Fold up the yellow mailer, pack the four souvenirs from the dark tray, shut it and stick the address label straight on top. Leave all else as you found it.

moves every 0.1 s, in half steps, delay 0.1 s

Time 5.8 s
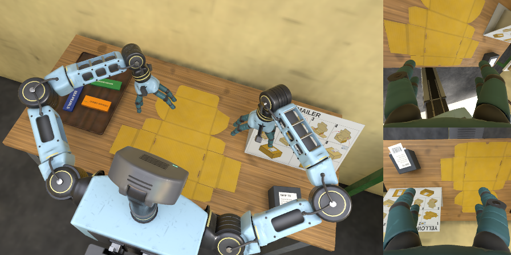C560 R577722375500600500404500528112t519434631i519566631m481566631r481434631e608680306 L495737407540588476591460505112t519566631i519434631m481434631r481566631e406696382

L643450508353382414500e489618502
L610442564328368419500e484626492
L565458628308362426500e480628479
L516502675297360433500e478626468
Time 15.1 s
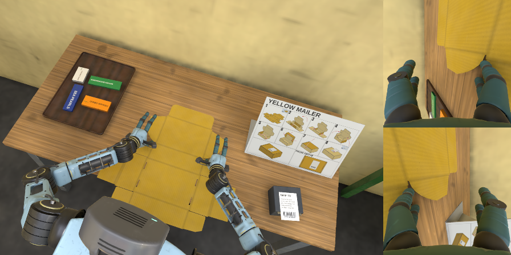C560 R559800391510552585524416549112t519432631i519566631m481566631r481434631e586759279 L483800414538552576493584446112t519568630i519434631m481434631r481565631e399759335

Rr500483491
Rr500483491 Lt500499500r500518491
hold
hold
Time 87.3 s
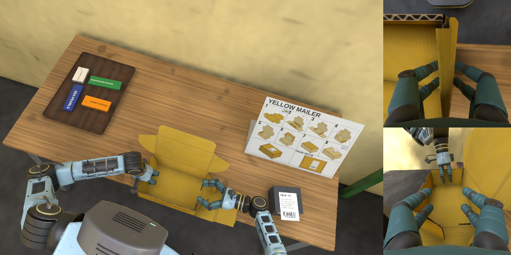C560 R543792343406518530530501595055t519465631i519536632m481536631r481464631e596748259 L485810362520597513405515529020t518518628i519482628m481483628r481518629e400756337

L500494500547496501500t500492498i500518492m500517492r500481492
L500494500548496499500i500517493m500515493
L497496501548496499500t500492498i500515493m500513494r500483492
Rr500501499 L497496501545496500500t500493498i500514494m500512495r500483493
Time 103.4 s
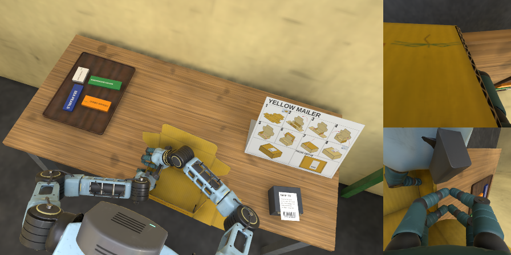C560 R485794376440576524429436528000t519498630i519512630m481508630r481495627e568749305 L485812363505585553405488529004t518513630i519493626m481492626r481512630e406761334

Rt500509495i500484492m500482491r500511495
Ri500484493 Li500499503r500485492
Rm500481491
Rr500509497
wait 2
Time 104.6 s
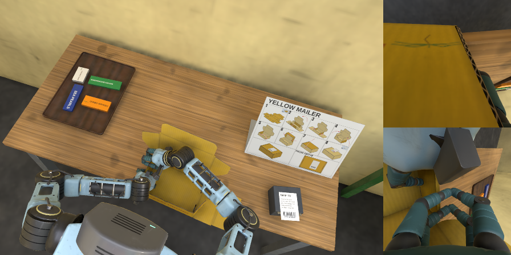C560 R486795376440577524428436528000t519503628i519513630m481509631r481500626e568750305 L485812363505585553405488529004t518513630i519493626m481492626r481513630e406761334

Ri500481492
R496526500m500478489
hold
L499508502
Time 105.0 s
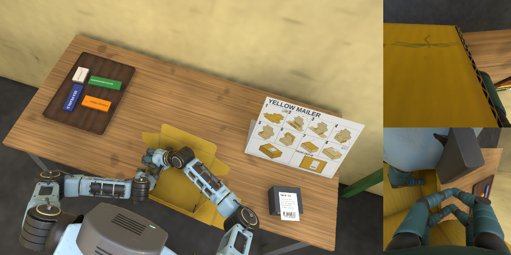C560 R486795375440577524428436528000t519504627i519514630m481510632r481502625e568750305 L485812363505585553405488529004t518513630i519493626m481492626r481513630e406761334

hold
hold
L499502504500500500500
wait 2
L499502502
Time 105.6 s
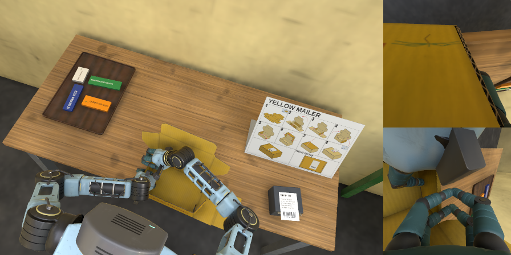C560 R486795376440577524428436528000t519504627i519514631m481510632r481502625e568750305 L485812363505585552405488529004t518513630i519493626m481493626r481513630e406761334

L499502502500500500500
hold
Rt500503498m500478489r500506498
Ri500481492m500479489 L499502502
Lt500495498i500500501m500507496r500489495
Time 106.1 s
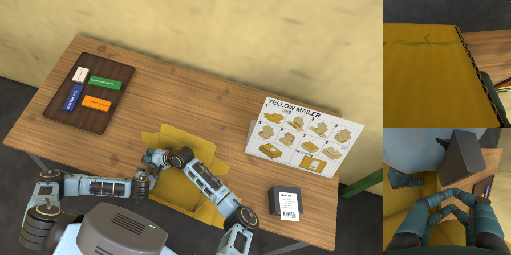C560 R486795376440577524428436528000t519504627i519514631m481510632r481502625e568750305 L485812363505586551405488529004t518513630i519493626m481492626r481513630e406761334

L499504502504500500500t500499500m500502499r500497499
Rm500478489 L500506500506500500500t500501500i500499500m500499500r500501500
Rt500504498i500480491
hold
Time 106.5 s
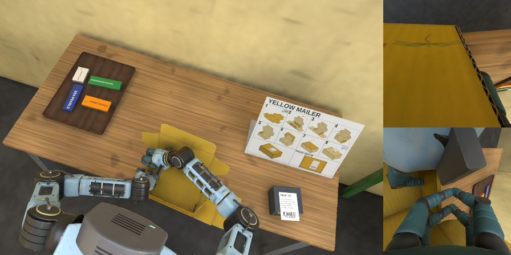C560 R486795376440577524428436528000t519504627i519514630m481510632r481502625e568750305 L485812363505585553405488529005t518515630i519493626m481492626r481515630e406761334

hold
L497504501
Lt500498500i500499501r500498499
L499502502r500497499
hold
Lt500498499r500497499
Li500499502m500501500
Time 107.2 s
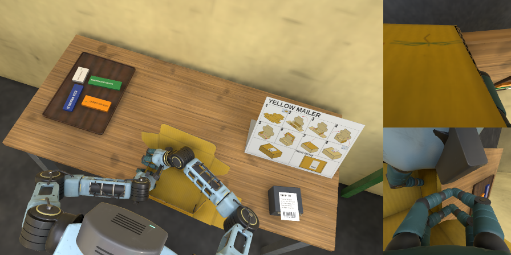C560 R486795376440577524428436528000t519504627i519514630m481510632r481502625e568750305 L485812363506584553405488529006t518514630i519493626m481491626r481515630e406761334

Lr500497499
Lr500496499
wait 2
R496504499t500503498i500480492 Lt500502500i500490505m500496504r500501500
R498486495t500499500i500485494m500484492r500501500 Lt500502501r500502501
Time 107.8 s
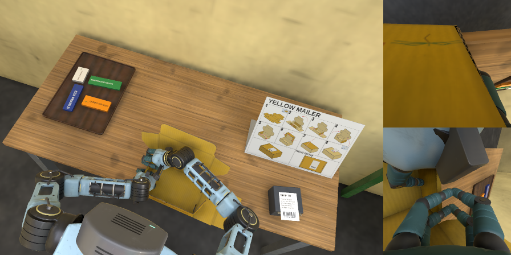C560 R486795376440577524428436528000t519504627i519514630m481510632r481502625e568750305 L485812363506584553405488530005t518515630i519493626m481491627r481515630e406761334

R498468493t500491503i500493499m500495497r500493504 Lm500497504
R504454489t500487503i500499501m500502499r500489505 Lt500502501m500501502
R533452474500498500500r500490504 L499502497502498501500i500491504m500503501
R565462459501496498500m500503500 L500504496m500504500
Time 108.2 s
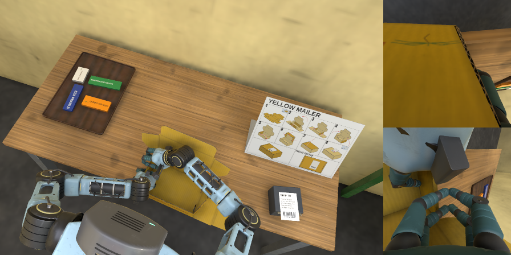C560 R486792375440577523428436528000t519495630i519510630m481509631r481495629e570749305 L485812364505585553405488529009t518517631i519492627m481488631r481516631e406761334

R599470442499492497500 L498504493502496501500m500505500
R622474429499492497500r500498501 Lt500495498i500500501m500508497r500492497
R633472420499490497500 L499504491500496500500t500483493i500517493m500524486r500475488
R637472417499490497500 L497504490500496500500t500474486i500530480m500537472r500462475
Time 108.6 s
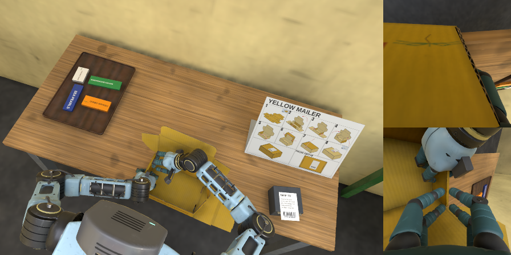C560 R499786367441577522427437526006t519489631i519511631m481511631r481489631e582747297 L485811363505584554405487528009t518517631i519491628m481491632r481516631e406761333

R638474420499490497500 L497502490500494500500t500474484i500533475m500539467r500461471
R640478425499490497500e574446396 L499502491t500475485i500531476m500538468
R645490436501492496500 L499502491502496501500m500537469r500462472
R649504448506494496500 L499500491502496501500t500476486
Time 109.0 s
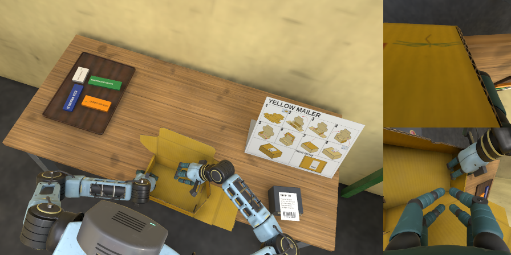C560 R522781355441578520425438522006t519489631i519511631m481512631r481488631e596740280 L485812362504584553404488526002t518513629i519494627m481493630r481512630e407762333

R652518460510496495500 L498500493502496501500t500478489i500528481m500534474r500465476
R655528470513498494500 L498500493500496500500t500476486i500531477m500537469r500462471
R655536476513500494500 L498500493500496500500t500478488i500529480m500535473r500464475
R645546480513500494500 L497500492500496500500t500483492i500522487m500528481r500471483
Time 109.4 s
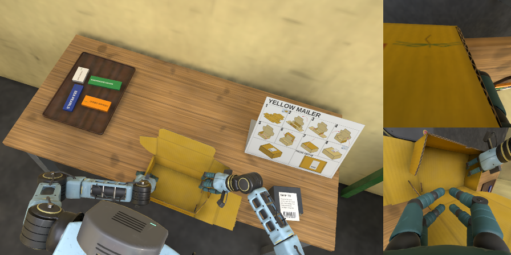C560 R547783348442578522423438517006t519489631i519511631m481512631r481488631e604732264 L485812361502584554404488524002t518513629i519494627m481493630r481512630e407762332

R606566491510500495500 L497500492502496501500i500521487
R563586503 L497500492502496501500
R525598512503500497500 L498500493502496501500i500522487
R505592515 L498500493500496500500
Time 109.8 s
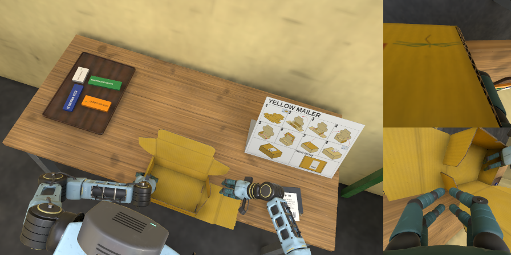C560 R566793347443578527422438513006t519489631i519511631m481512631r481488631e604731258 L485812360501584554403487522003t518513629i519494627m481493630r481512630e408763332

R496564509
R494534504
hold
hold
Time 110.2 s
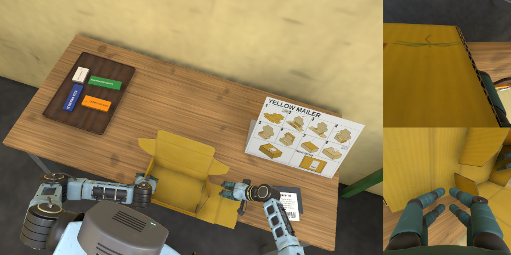C560 R567805349443578527422439513006t519489631i519511631m481512631r481488631e602737261 L485812359501584554403488520003t518513629i519494627m481493630r481512630e408763332

hold
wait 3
R496498499
Lt500484493i500522486m500528482
hold
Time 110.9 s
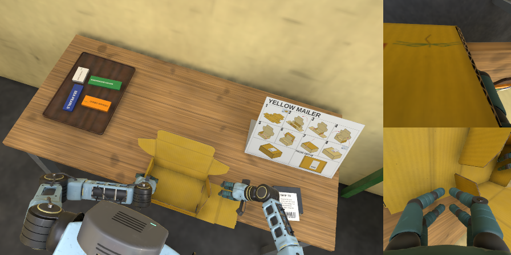C560 R567805349444578527422439513006t519489631i519511631m481512631r481488631e602737262 L485812359500584554403488520003t518513629i519494627m481493630r481512630e408763332

hold
R479508516e497508520 Lt500482491i500524484m500529480r500469480
R460516527 Lt500479490i500527481m500533476r500466477
R439518519498502493500 Lt500482491i500524484m500529480r500469480
R430514499495504485500 Lt501480490i500527481m500533476r500466477
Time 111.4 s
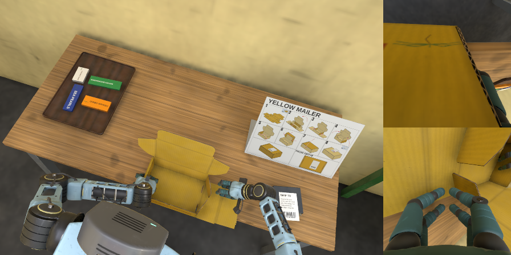C560 R563807352444578527422439513006t519489631i519511631m481512631r481488631e601738264 L485812359500584554403488520003t518513629i519494627m481493630r481512630e408763332

R424508480493504478500 Lt501477488i500530477m500536472r500463473
R422502474494504476500 Lt500478488i500530478m500535473r500464474
R420498486495504474500 Lt500484492i500523485m500528481r500470481
R417498505495504474500 Lt500484493i500522486m500527482r500471482
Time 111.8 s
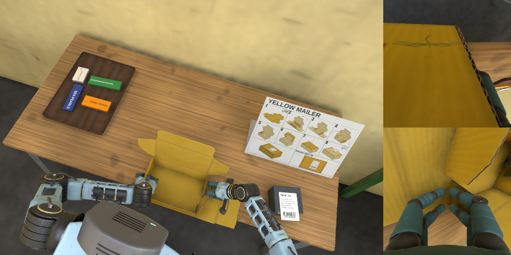C560 R552809349454585526416449517006t519489631i519511631m481512631r481488631e601739266 L485812359500584554403488520003t519513629i519494627m481493630r481512630e408764332

R414496518493504474500 Lt500483492i500524484m500529480r500469480
R413498525491504473500 Lt500480490i500528480m500532476r500466476
R421496532492504471500 Lt500483492i500524484m500529480r500469480
R434498539492504471500 Lt500480490i500528480m500532476r500466476
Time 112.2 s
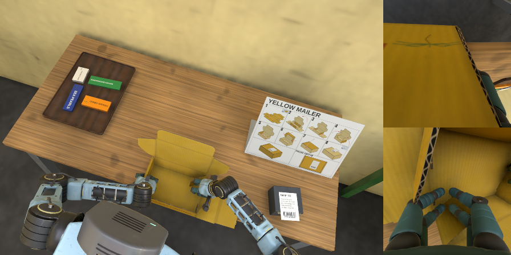C560 R538809351467592523409463520006t519489631i519511631m481511631r481488631e597743274 L485812359500584554403488520003t518513629i519494627m481493630r481512630e408764332

R456498530493504478500 Lt500477488i500531476m500535472r500462472
Lt500476487i500532474m500537470r500461470
hold
L499500497
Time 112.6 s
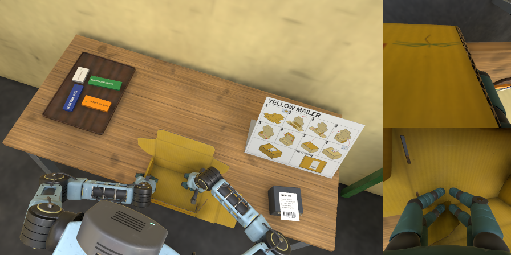C560 R532809356479596520406474523006t519489631i519511631m481511631r481488631e590746285 L485812359500584554403488520002t518513629i519494627m481493630r481512630e408764332

Rm500502501
R504500495501498503500
R524500481504496512500
R552500464508496524500
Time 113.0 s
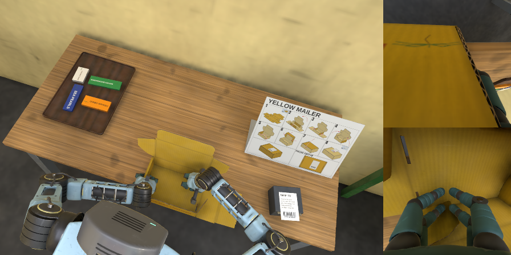C560 R532809356478595520406474523006t519489631i519511631m481512631r481488631e590747285 L485812359500584554403488520002t518513629i519494627m481493630r481512630e408764332

R577500457509496531500
R593498459511496534500
R600498461510496530500
R602496462508496524500m500499499
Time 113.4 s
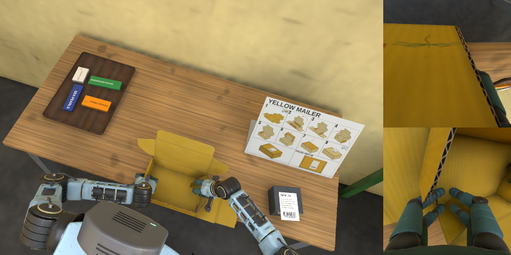C560 R544809350462589524412457519006t519489631i519511631m481513632r481488631e598742272 L485812359500584554403488520002t518513629i519494627m481494630r481512630e408764332

R595492448504498519500
R581488435499500515500
R544490412491500514500
R504494399485498516500
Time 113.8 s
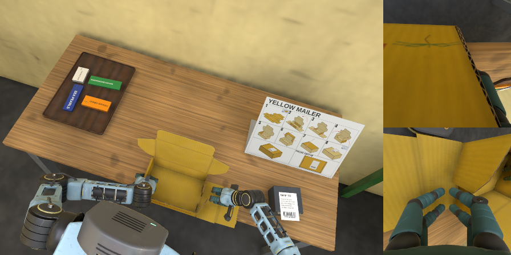C560 R559807341452584525417448517006t519489631i519511631m481512631r481488631e603735260 L485812359500584554403488520002t518513629i519494627m481494630r481512630e408764332

R470500405483498517500 Lm500536471
R450504425486498514500
R442504471487500506500
R443504515491500495500e493528534
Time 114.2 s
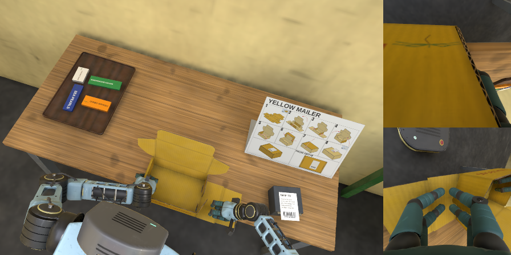C560 R555807327446582518421443521006t519489631i519511631m481511631r481488631e605729252 L485812359500584554403488520002t518513629i519494627m481493630r481512630e408764332

R444500545492500486500e489542558
R444498556493500480500e484544569
R434496550493500478500
R426496538494500476500
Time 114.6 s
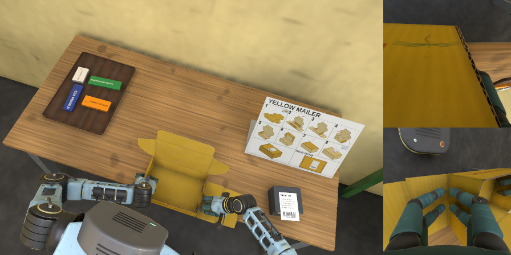C560 R546808333451586514417449524006t519489631i519511631m481511631r481488631e603734258 L485812359500584554403488520002t518513629i519494627m481493630r481512630e408763332

R416496530493500474500
R414498523494500472500i500501500
R417500509492500471500 Lt500479490i500530477m500534475r500463473
R426502493492500471500 Lt500485494i500524484m500527483r500469481
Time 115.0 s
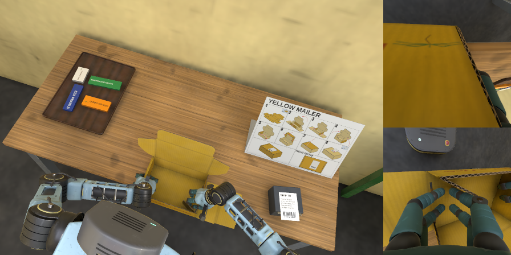C560 R534808338464593510411463525006t519489631i519511631m481512631r481488631e599741270 L485812359500584554403488520002t518513629i519494627m481493630r481512630e408763332

R449502487495500479500 Li500523485m500526484r500470481
Lt500483493i500525483m500528482r500468479
R491498496500500496500 Lt500480490i500528479m500532477r500465475
Ri500501500 Lt500478488i500531475m500535473r500462471
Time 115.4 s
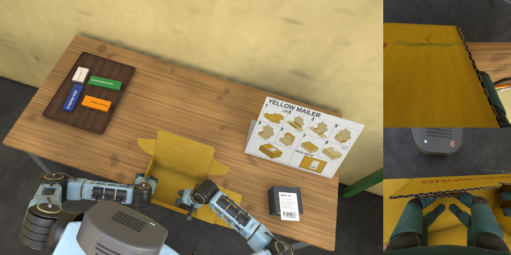C560 R526808336475596507407474526007t519489631i519511631m481512631r481488631e594746278 L485812359501584554403488520003t518513630i519494627m481493630r481512630e408763332

Lt500483492i500526482m500529481r500468479
Lt500485493i500523484m500526483r500470481
hold
hold
hold
R499500497
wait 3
R505500498501500503500
R534498500503500514500i500499500
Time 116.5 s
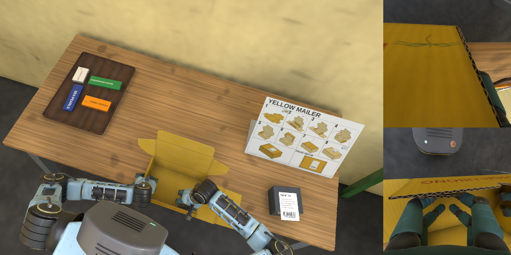C560 R526808336475597507407474526007t519489631i519512631m481512631r481488631e593746279 L485812359501584554403488520003t518513630i519494627m481493630r481512630e408763332

R568496500509500527500 Lt500484493i500525482m500528482r500468479
R596496494511500534500 Lt500481491i500529479m500532478r500465475
R609494484512500535500 Lt500478489i500531475m500535474r500462471
R614482477510500530500 Lt500477488i500533473m500536472r500461469
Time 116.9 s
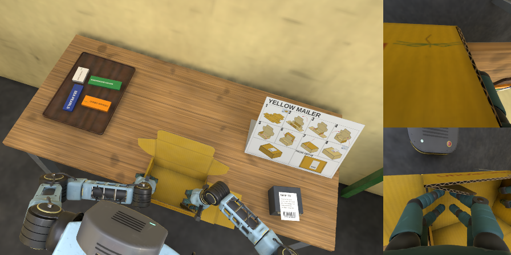C560 R534808337464593510411463525007t519489631i519511631m481512631r481488631e598742271 L485812359501584554403488520003t518513630i519494627m481493630r481512630e408763332

R614468475508500523500 Lt500479489i500530476m500534475r500463472
R607454479 Lt500478489i500531475m500534474r500462471
R592448484 Lt500477488i500533473m500536472r500461469
R559460491
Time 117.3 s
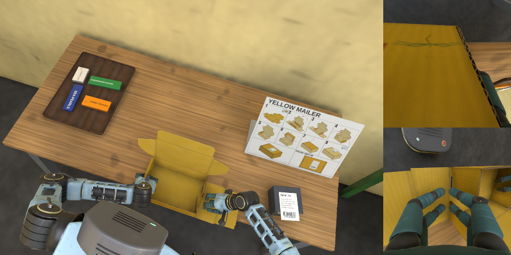C560 R552804333451586514417449523006t519489631i519511631m481512631r481488631e604732258 L485812359501584554403488520002t518513630i519494627m481493630r481512630e408763332

R530478494
R510492497
hold
hold
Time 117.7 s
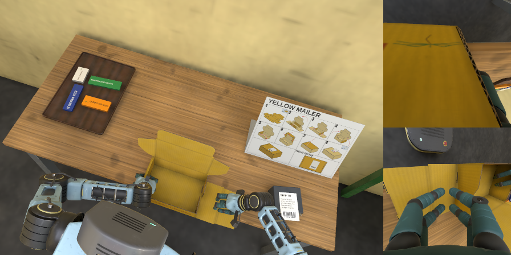C560 R560799332451586514417449523006t519489631i519511631m481512631r481488631e605727254 L485812359501584554403488520002t518513630i519494627m481493630r481512630e408763332

hold
R522494509509512516500t500488500i500512500m500512500r500488500 Lt500488495i500519489m500520489r500477488
R553488518518524532500t500478500i500522500m500522500r500479500 L498498499t500499500i500499500m500499500r500499500
R587482529528538549500m500520500 Lt500502500i500498500m500498500r500502500
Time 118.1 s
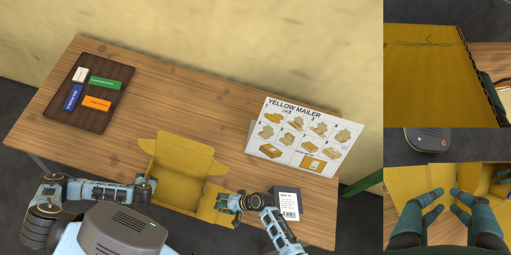C560 R562799333447583517420445524016t519483631i519516631m481516631r481484632e605727254 L485812359501584554403488520003t518513630i519494627m481493630r481513630e408763331

R607478533534546556500 Lt500504500i500496500m500496500r500504500
R598484523533544549500 Lt500511500i500488502m500484500r500511500
R577490506528536539500t500499500 Lt500526500i500470503m500468499r500526500
R556498489523528530500 L498498499t500542498i500451501m500462500r500534500
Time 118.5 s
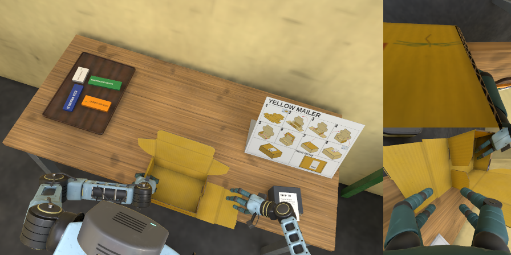C560 R577795338433561542446421529050t519467631i519533631m481533631r481468631e606724249 L485811359500584554403488520016t518521630i519489627m481484631r481519630e408763332

R543502482518522526500 Lt500529500i500446498m500471500r500527500
R538504480517522524500e493520480 Lt500512500i500448494
R533508470515520523500e486532465 Li500454492r500506500
R529516453516520521500e478538446 Li500463491
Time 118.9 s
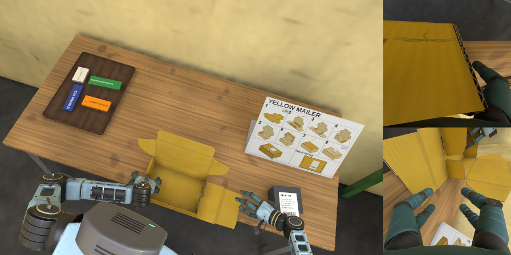C560 R584795336431545557463411526050t519467631i519533631m481533631r481467631e605725246 L484810359501584554403488520087t518553630i519450629m481452631r481549631e408763332

R525520435514518518500e469544435
R522520425513518516500e464542431 Lt500499500i500490497
R522520421513518516500e458546430 L497500497i500501501
R518522419511516515500e450550434 L496494499i500508504
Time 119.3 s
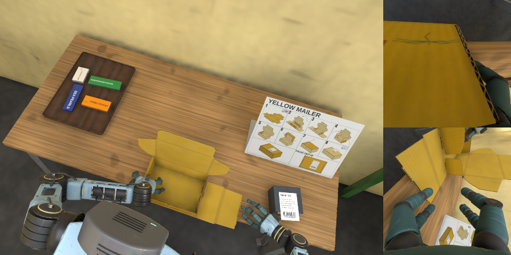C560 R589798327434533567475406522050t519467631i519533631m481533631r481467631e601731237 L485811359501584554403488520112t518551631i519422623m481450631r481550631e408763332

R507526421508512512500e446552439 L497468501489500502500i500515506
R492530426e446550445 L496434505473502503500i500519507
R480538430e443548453 L495404507454504502500i500519505
R475546432e442550461 L497392507439506502500i500515503
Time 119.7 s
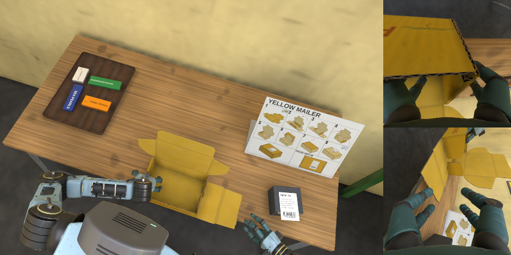C560 R591802315436526573482404520050t519467631i519533631m481533631r481467631e593739226 L485805359500588547403489521098t518550631i519437628m481450631r481550631e408762333

R473556432e439554470 L510396506428506503500i500511502e538456557
R472564434e436558478 L532406501426508504500i500506501e556442571
R474574451e442564499 L571432493442506501500e582428576
R474582473e458562520 L606462485e599422570
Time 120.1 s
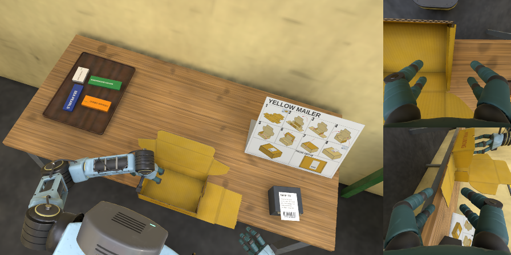C560 R587811304436526573483403519050t519467631i519533631m481533631r481467631e584747220 L487790359500599511404497527085t518550631i519449631m481450631r481550631e412756341

R478582491 L614506482485502501500e599438549
R481580499 L598544484e585470520
R485572501 L559572491e550500498
R485564501 L525584497
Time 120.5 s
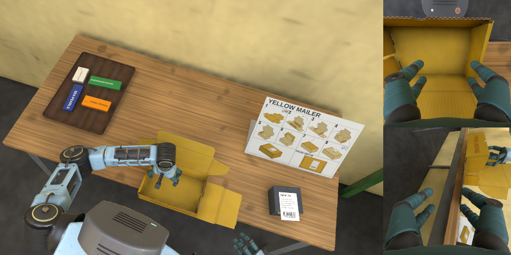C560 R584825302436525573483403519050t519467631i519533631m481533631r481467631e577757224 L505791357499600500404499529085t518550631i519450631m481450631r481550631e428746350

R487544501 L503568499
R491524501
hold
hold
